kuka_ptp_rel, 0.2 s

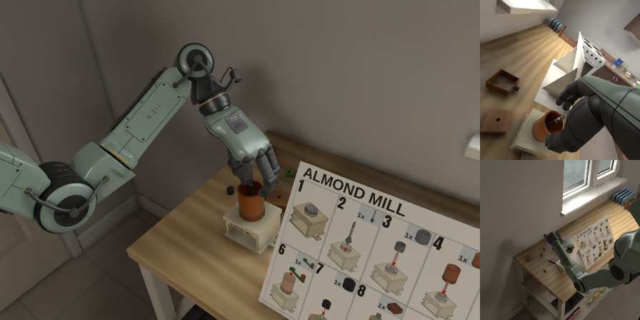R joints 15 26 92 -41 -112 73, 577 -267 172, 0 -1 -100, -28 -96 1, 67, tips 19 13 149, 31 99 150, 8 99 150, -13 48 79. Torso joints 752. Camera 24 -589 727, 66 42 -62, 49 -87 -6

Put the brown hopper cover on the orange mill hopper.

PTP_REL {A1 -0.49, A2 0.94, A3 3.49, A4 0.70, A5 0.75, A6 -8.22}
